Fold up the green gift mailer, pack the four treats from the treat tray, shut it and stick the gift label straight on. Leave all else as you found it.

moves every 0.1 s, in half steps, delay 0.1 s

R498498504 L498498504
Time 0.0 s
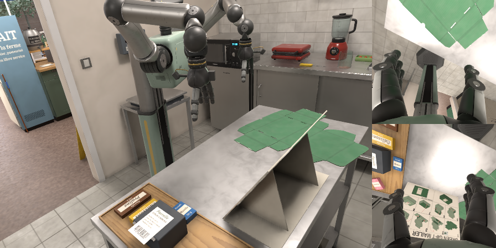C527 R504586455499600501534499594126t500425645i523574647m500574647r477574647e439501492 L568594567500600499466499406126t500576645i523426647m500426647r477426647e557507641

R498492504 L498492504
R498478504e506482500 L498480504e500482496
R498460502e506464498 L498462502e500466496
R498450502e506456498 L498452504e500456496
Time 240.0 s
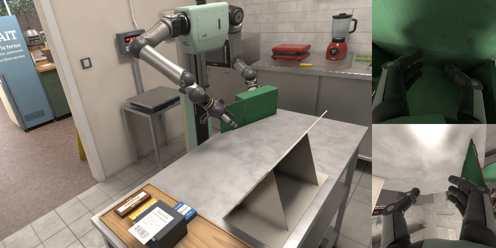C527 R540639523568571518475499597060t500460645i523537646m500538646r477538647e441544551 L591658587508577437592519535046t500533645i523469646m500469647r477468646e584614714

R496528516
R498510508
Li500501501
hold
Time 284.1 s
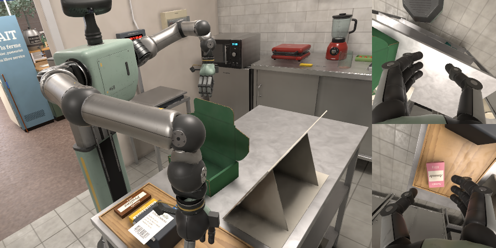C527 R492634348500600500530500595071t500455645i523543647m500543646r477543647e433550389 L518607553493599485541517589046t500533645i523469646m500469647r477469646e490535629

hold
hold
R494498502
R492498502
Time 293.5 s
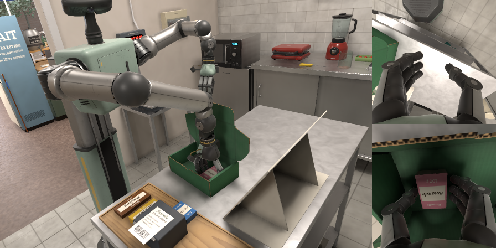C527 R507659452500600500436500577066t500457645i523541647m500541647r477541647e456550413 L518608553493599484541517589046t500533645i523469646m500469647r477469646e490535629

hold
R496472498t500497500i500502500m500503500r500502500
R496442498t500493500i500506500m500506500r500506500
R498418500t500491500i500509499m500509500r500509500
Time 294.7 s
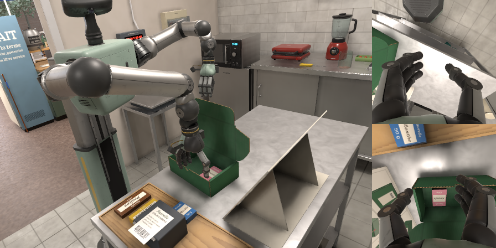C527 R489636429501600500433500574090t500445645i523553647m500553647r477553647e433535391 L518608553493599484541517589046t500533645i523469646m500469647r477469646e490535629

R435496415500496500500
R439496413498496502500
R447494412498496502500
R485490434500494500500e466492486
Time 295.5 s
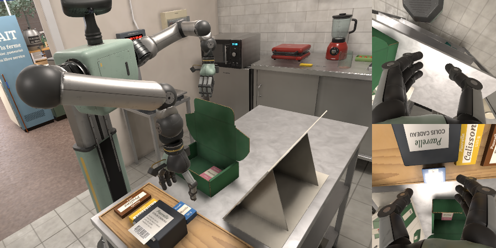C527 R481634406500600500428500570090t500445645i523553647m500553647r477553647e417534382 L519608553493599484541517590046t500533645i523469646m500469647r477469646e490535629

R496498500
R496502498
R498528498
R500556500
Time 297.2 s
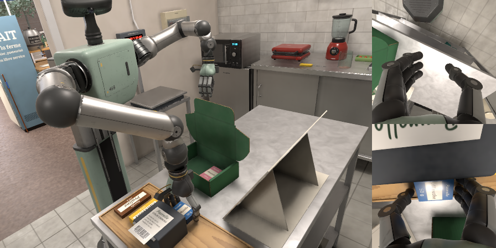C527 R481657405500600501428499570082t500451645i523550647m500551647r477553646e422547382 L518608553493599484541517589046t500533645i523469646m500469647r477469646e490535629

Ri500496500m500495500
Ri500495500m500495500r500494501e510496506
Rt500501500i500495500m500495500r500493501
Rt500502500i500495500m500495500
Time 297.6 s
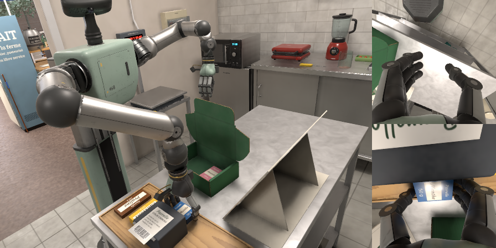C527 R481657406500600501428499569076t500452645i523546647m500545647r477552646e422546382 L518608553493599484541517589046t500533645i523469646m500469647r477469646e490535629

Rt500503500i500495500m500495500
Ri500495500m500495500
Rt500498500i500500499m500501500
Ri500501500m500501500
R500500498
R498480498
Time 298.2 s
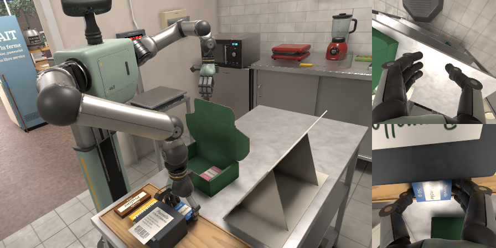C527 R481657406500600501428499569075t500451645i523543647m500543647r477552646e422546382 L518608553493599484541517589046t500533645i523469646m500469647r477469646e490535629

R498452498
R498420500r500495500
R498404504r500495500
R500414518500490500500r500495500
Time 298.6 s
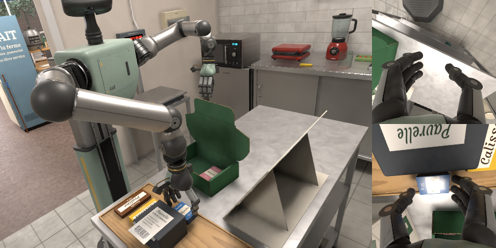C527 R481645405500600500428500570075t500450645i523543647m500543647r477545647e418539381 L518608553493599485541517590046t500533645i523469646m500469647r477469646e490535629

R504434536500476500500r500495500
R509468562500460502500r500495500e534472524
R515492582498448502500r500495500
R515502592498442500500r500495500
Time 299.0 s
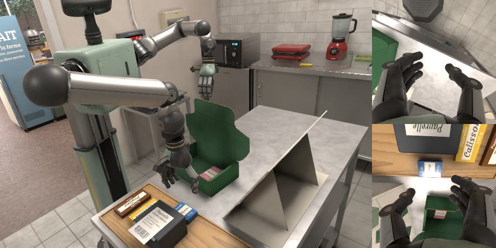C527 R482634415500600500415500552075t500450645i523543647m500543647r477539647e424532385 L518608553493599485541517590046t500533645i523469646m500469647r477469646e490535629

R515502596500438500500r500495500
R513502594500438500500r500495500
R513504592500440500500r500495500e560490549
R513504594502440500500r500495500
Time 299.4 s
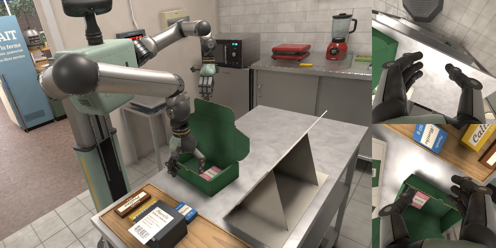C527 R486635433500600499401500514075t500450645i523543647m500543647r477534647e433531392 L518608553493599484541517590046t500533645i523469646m500469647r477469646e490535629

R513502594502440500500r500495500
R513502592500440500500r500495500
R513502592500440498500r500495500
R513502592500440498500r500495500
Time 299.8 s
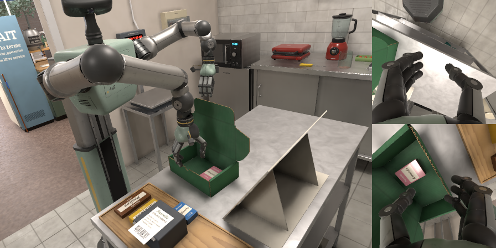C527 R490636455500600499407500464075t500450645i523543647m500543647r477528647e449530407 L518608553493599484541517590046t500533645i523469646m500469647r477469646e490535629

R513502586500444500500r500495500
R506500552500466500500r500495500
R500500518502488500500r500495500e508494516
Rr500495500e500494502
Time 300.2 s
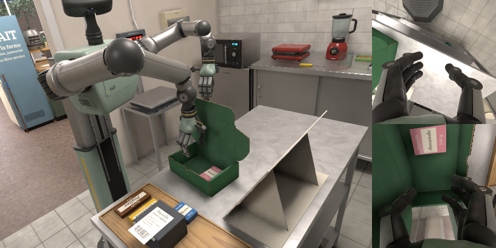C527 R492636470500600499423499436075t500450645i523543647m500543647r477522647e455529417 L518608553493599484541517589046t500533645i523469646m500469647r477469646e490535629

R496498496r500495500
Rr500495500
Rr500495500
Rr500495500
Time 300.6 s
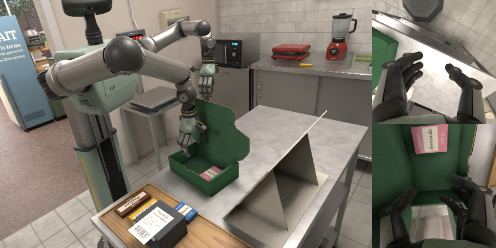C527 R492636470500600500423500436075t500450645i523543647m500543647r477516647e455528417 L518608553493599484541517589046t500533645i523469646m500469647r477469646e490535629

Rr500495500
Rr500495500
Rr500495500
Rr500494500
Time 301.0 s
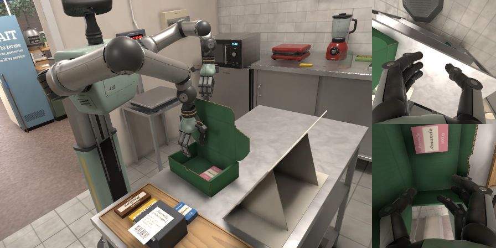C527 R492636470500600500423500436075t500450645i523543647m500543647r477511647e455528417 L518608553493599484541517590046t500533645i523469646m500469647r477469646e490535629

Rr500494500
Rt500504500i500499500m500499500r500499499
Rt500509500i500496500m500496500r500499499
Rt500503500i500498500m500498500r500498500
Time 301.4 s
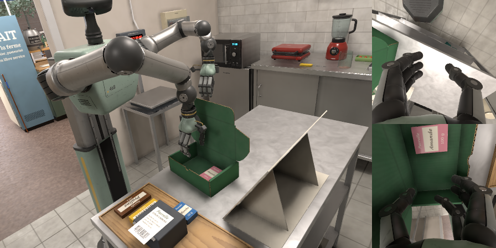C527 R492636470500600500423500436074t500452645i523543647m500543647r477506646e455528417 L518608553493599484541517589046t500533645i523469646m500469647r477469646e490535629

Rt500505500i500495500m500495500
Rt500505500i500495500m500495500
Ri500495500
Rt500505500i500495500m500495500
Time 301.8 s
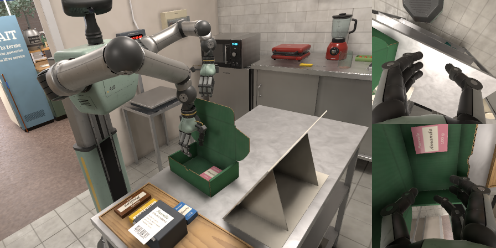C527 R492636470500600500423500436064t500457645i523539647m500539647r477504647e455528417 L518608553493599484541517589046t500533645i523469646m500469647r477469646e490535629

Rt500505500i500495500m500495500
Rt500505500i500495500m500495500
Rt500505500i500495500m500495500
Rt500505500i500495500m500495500
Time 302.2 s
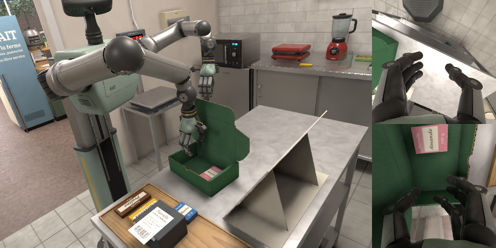C527 R492636470500600500423500436052t500463645i523532647m500533647r477504647e455528417 L518608553493599484541517589046t500533645i523469646m500469647r477469646e490535629

Rt500505500i500494500m500494500
Rt500505500i500494500m500494500
Rt500505500i500494500m500494500
Rt500505500i500494500m500494500
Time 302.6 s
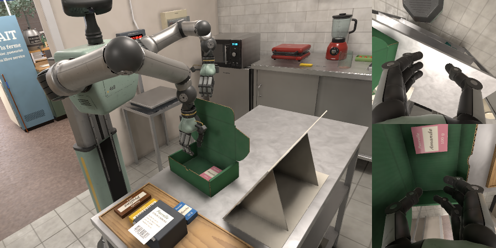C527 R492636470500600500423500436041t500468645i523526647m500526647r477504647e455528417 L518608553493599484541517589046t500533645i523469646m500469647r477469646e490535629

Rt500506500i500494500m500494500
Rt500506500i500494500m500494500
Rt500506500i500494500m500494500
Rt500506500i500494500m500494500
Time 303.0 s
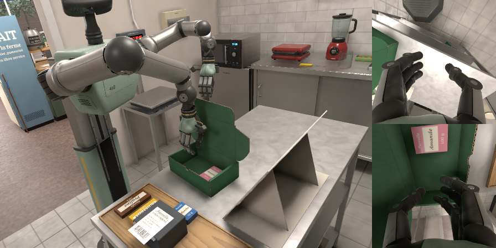C527 R492636470500600500423500436028t500474645i523519647m500519647r477504647e455528417 L518608553493599484541517589046t500533645i523469646m500469647r477469646e490535629

Rt500506500i500494500m500494500
Rt500506500i500494500m500494500
Rt500506500i500494500m500494500
R498498498i500500499m500500499r500506500
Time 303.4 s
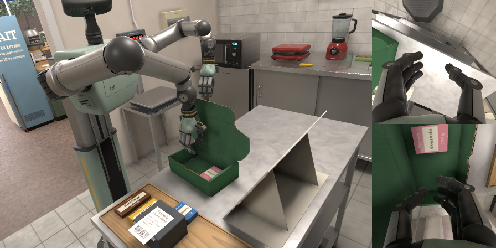C527 R492636470500600500423500436016t500479645i523513647m500513647r477504647e455528417 L518608553493599484541517589046t500533645i523469646m500469647r477469646e490535629

R492498468500518500500t500499500i500507500m500507500r500514500
R485496428500546500500t500494500i500511500m500511500r500516500
R481496404500562500500t500491500i500513500m500513500r500517500
R479494398500564500500t500489500i500512500m500512500r500515500
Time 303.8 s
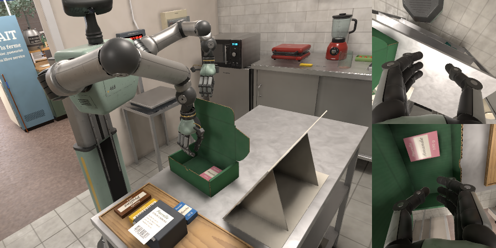C527 R490636460500600500411500455021t500480645i523518647m500518647r477517647e448529407 L518608553493599484541517589046t500533645i523469646m500469647r477469646e490535629

R479494398500564500500t500488500i500512500m500512500r500513500
R479494400500566500500t500487500i500512500m500512500r500512500
R481496400500566500500t500487500i500512500m500512500r500512500e442508446
R481496400500564500500t500487500i500512500m500512500r500512500e442506452
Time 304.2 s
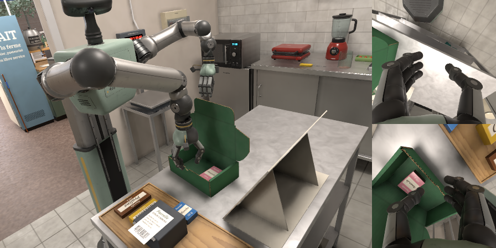C527 R486635439500600500400500502048t500467645i523532647m500532647r477532647e435531393 L518608553493599484541517589046t500533645i523469646m500469647r477469646e490535629

R481494400500564500500t500487500i500512500m500512500r500512500e444508458
R479496400500564500500t500487500i500512500m500512500r500512500e444508462
R479496398500564500500t500487500i500512500m500512500r500512500
R481494400500564500500
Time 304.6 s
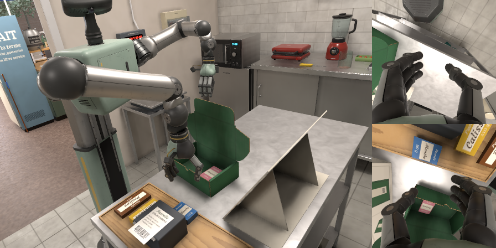C527 R483634417500600501413500548076t500453646i523546647m500547647r477546647e422533384 L518608553493599484541517589046t500533645i523469646m500469647r477469646e490535629

R485494430498546500500
R492498472498518500500
hold
hold
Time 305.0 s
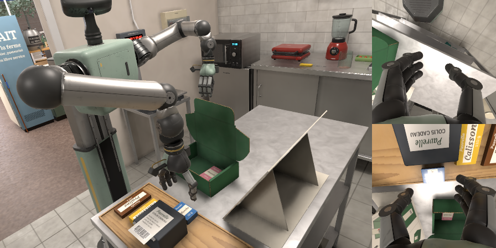C527 R481634405500600500429500570089t500446646i523553647m500553647r477553647e417534381 L518608553493599485541517590046t500533645i523469646m500469647r477469646e490535629

hold
R498498500500500500500
R496510498
R494546494
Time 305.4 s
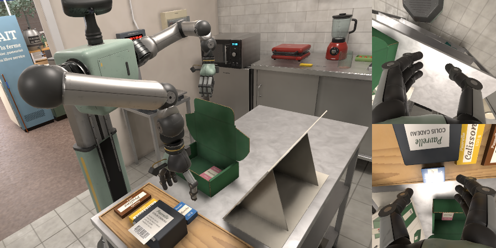C527 R481634405500600500428500570090t500445646i523553647m500553647r477553647e417534382 L518608553493599484541517589046t500533645i523469646m500469647r477469646e490535629

R492576490500502500500
R494580492
R496568496e518532504
R498552500e518522506
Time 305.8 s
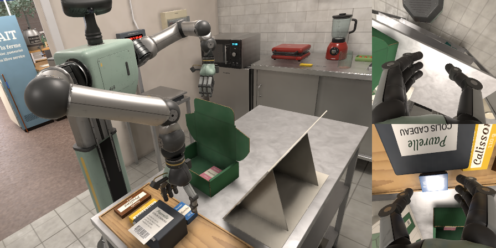C527 R480647404499600500429499571090t500445646i523553647m500553647r477553647e419541381 L518608553493599484541517590046t500533645i523469646m500469647r477469646e490535629

R498538502
R498520502
hold
hold
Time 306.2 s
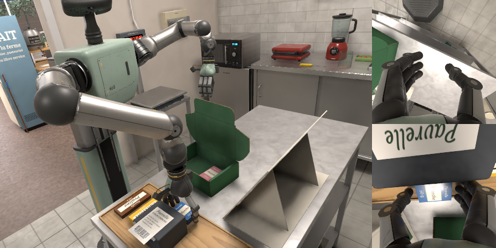C527 R480656404500600500429500571090t500445646i523553647m500553647r477553647e421545382 L518608553493599484541517589046t500533645i523469646m500469647r477469646e490535629

Rt500501500
R498500500t500505500i500497500m500497500r500497500
R498502500i500496500m500496500r500496500
Rr500496500
R498502500i500496500m500496500r500496500
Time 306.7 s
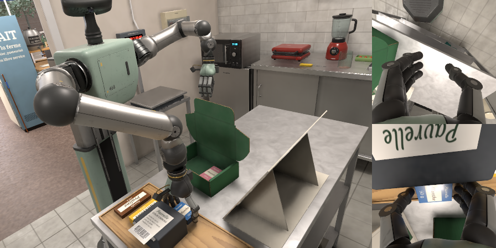C527 R480656404500600500429500571083t500449646i523550647m500550647r477550647e421545382 L518608553493599484541517590046t500533645i523469646m500469647r477469646e490535629

Ri500496500m500496500r500496500
Rt500502500i500496500m500496500r500495500
Rt500503500i500496500m500496500r500495500
Ri500496500m500496500r500495500
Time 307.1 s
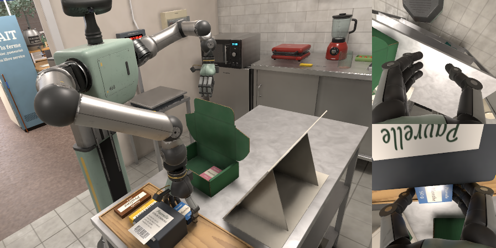C527 R480657404500600500429500571078t500450646i523546647m500546647r477546647e421545382 L518608553493599484541517590046t500533645i523469646m500469647r477469646e490535629

Rt500503500i500496500m500496500r500495500
Rt500503500i500495500m500495500r500495500
Rt500499500i500495500m500495500r500501500
Ri500495500m500495500r500501500
Rt500504500i500500499m500500499r500499500
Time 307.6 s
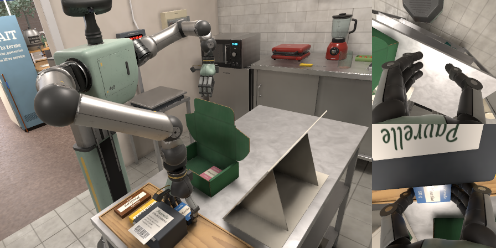C527 R480657404500600500429500571073t500450645i523541647m500541647r477543647e421545382 L518608553493599484541517589046t500533645i523469646m500469647r477469646e490535629

Rt500510499i500499499m500499499r500496499
Rt500514499i500497500m500497500r500493500
Ri500495500m500495500
Rt500512499i500493500m500493500r500493500
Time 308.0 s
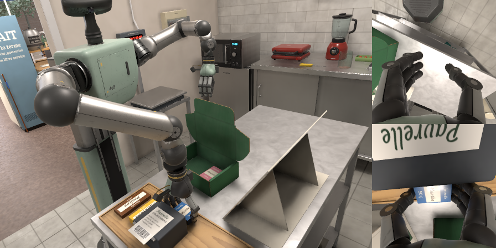C527 R480657404500600500429500571071t500454645i523542647m500542647r477542647e421545382 L518608553493599484541517589046t500533645i523469646m500469647r477469646e490535629

Rr500492499
hold
hold
R496474500
R496446500
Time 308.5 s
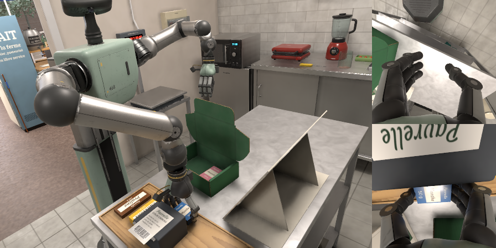C527 R480656404500600500429500571071t500453645i523541647m500541647r477541647e421545382 L518608553493599484541517589046t500533645i523469646m500469647r477469646e490535629

R498420502
R498408504500498500500
R490420520500488500500
R484442540500474500500
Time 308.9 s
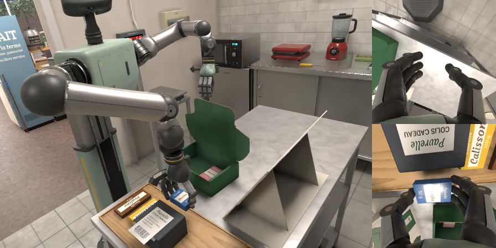C527 R480639405501600500428500569071t500453645i523541647m500541647r477541647e417538381 L518608553493599484541517589046t500533645i523469646m500469647r477469646e490535629

R483472566500456500500e518474516
R487492588500444500500
R495502598500442502500
R503504600500440502500
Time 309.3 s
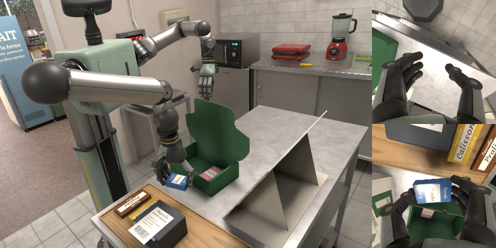C527 R477635423500600500407500536071t500453645i523541647m500541647r477541647e422532385 L518608553493599485541517590046t500533645i523469646m500469647r477469646e490535629

R511504598500440500500
R517502596500440500500
R523502594502440500500e570490557
R529502594502440500500
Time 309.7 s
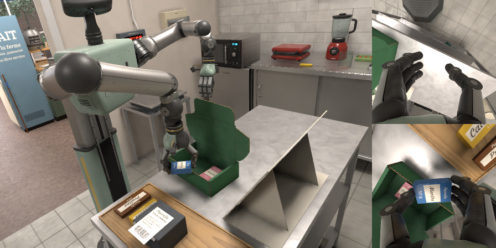C527 R481636443500600500400500492071t500453645i523541647m500541647r477541647e437531395 L518608553493599485541517590046t500533645i523469646m500469647r477469646e490535629

R533500592500440498500
R537500590500440498500
R541500586500440500500
R539500580502444500500
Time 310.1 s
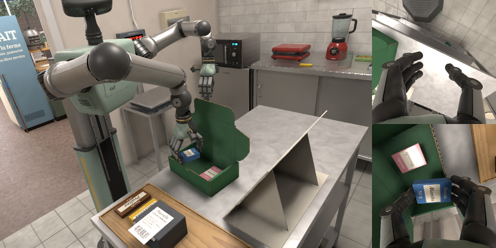C527 R488636460500600500411500453071t500453645i523541647m500541647r477541647e447530406 L518608553493599484541517590046t500533645i523469646m500469647r477469646e490535629

R522498548502466498500
R506498516500486498500
hold
hold
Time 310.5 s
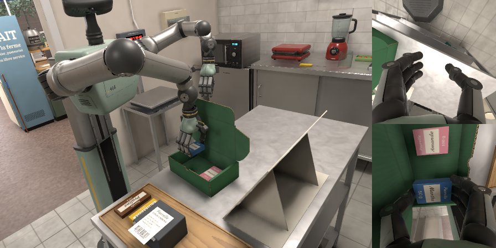C527 R493636469500600500424500435071t500453645i523541647m500541647r477541647e454530416 L518608553493599484541517589046t500533645i523469646m500469647r477469646e490535629

hold
hold
R498542498
R498582494500502500500e518550508
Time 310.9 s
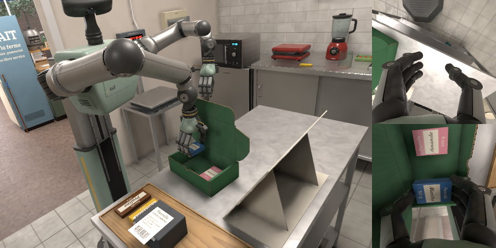C527 R493639469500600500424500435071t500453645i523541647m500541647r477541647e455532416 L518608553493599484541517589046t500533645i523469646m500469647r477469646e490535629

R496588494
R498566496
R496548500
R496532500
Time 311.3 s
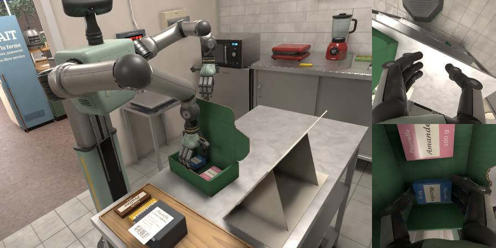C527 R493654468499600500423500436071t500453645i523541647m500541647r477541647e458540418 L518608553493599484541517589046t500533645i523469646m500469647r477469646e490535629

R496514500 L496498500
R496504500
hold
hold
Rt500506500i500497500m500497500r500497500
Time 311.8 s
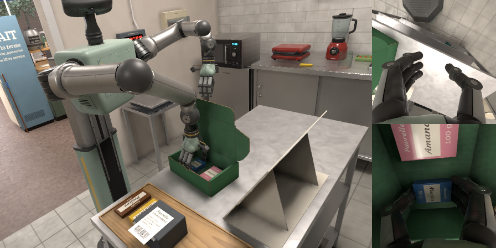C527 R493658468500600500423500436072t500452645i523541647m500542647r477542647e459543418 L518608553493599484541517589046t500533645i523469646m500469647r477469646e490535629

Rt500499500i500499500m500499500r500499500
Ri500501500m500501500r500501500
Ri500501500m500501500
Rt500499500i500502500m500502500r500502500
Ri500502500m500502500
Rt500495500i500505500m500505500r500505500
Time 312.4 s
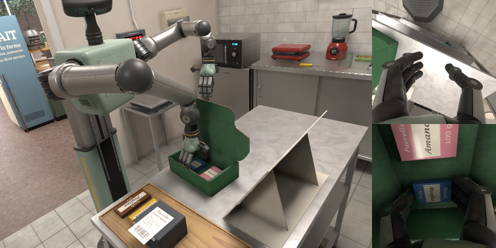C527 R493658468500600500423500436074t500451645i523543647m500543647r477543647e458543418 L518608553493599484541517589046t500533645i523469646m500469647r477469646e490535629

Rt500494500i500508500m500508500r500508500
Rt500496500
Rt500499500
hold
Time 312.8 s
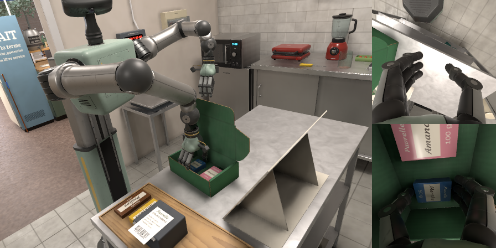C527 R493657468500600500423500436086t500447645i523550647m500550647r477550647e458543418 L518608553493599484541517589046t500533645i523469646m500469647r477469646e490535629

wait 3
R498474498t500498500i500503500m500503500r500503500
R496446498t500494500i500506500m500506500r500506500
R490422494t500491500i500509500m500509500r500509500
R484414488500502500500t500489500i500511500m500511500r500511500
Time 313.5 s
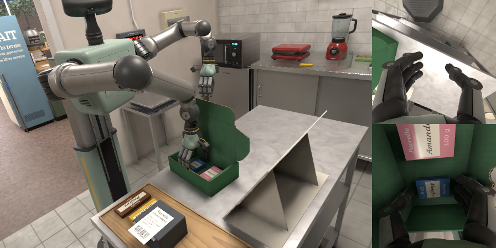C527 R493650468500600500423500436093t500444645i523554647m500555647r477555647e456537416 L518608553493599484541517589046t500533645i523469646m500469647r477469646e490535629

R478426478500516500500t500488500i500511500m500511500r500511500
R472448470500534500500t500490501i500511500m500511500r500511500e470468468
R468472460502552502500e468486462
R466486454502564502500t500494500i500504500r500504500
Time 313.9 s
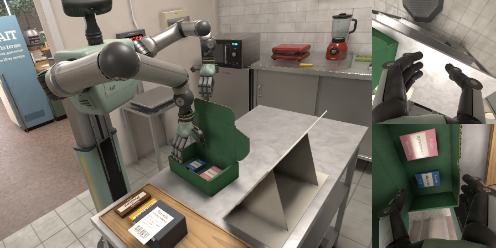C527 R489637464501600500416500446117t500433645i523567647m500567647r477567647e451530411 L518608553493599484541517589046t500533645i523469646m500469647r477469646e490535629

R466496450500570500500
R464496450500570500500
R464496452500570500500
R464494454500568500500
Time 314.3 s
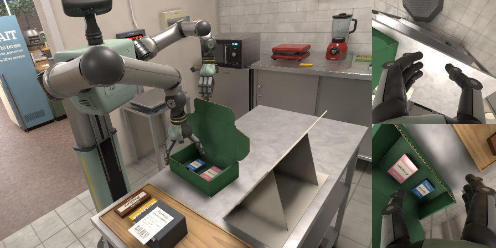C527 R482635454500600500400500493126t500427645i523571647m500571647r477571647e443531400 L518608553493599484541517589046t500533645i523469646m500469647r477469646e490535629

R464494452500570502500e458506460
R464496452502568502500e456502464
R464496452502570500500
R466496452500568500500
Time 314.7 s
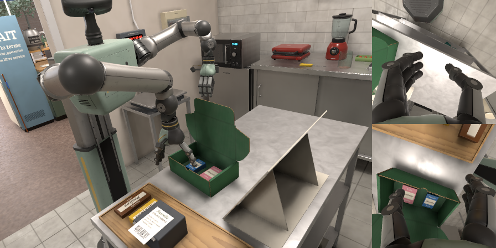C527 R474634444500600500410500544126t500427645i523571647m500571647r477571647e433532391 L518608553493599484541517589046t500533645i523469646m500469647r477469646e490535629

R464496452500568502500
R464494452500570500500
R464494452500568500500
R466494452500568500500e446502474
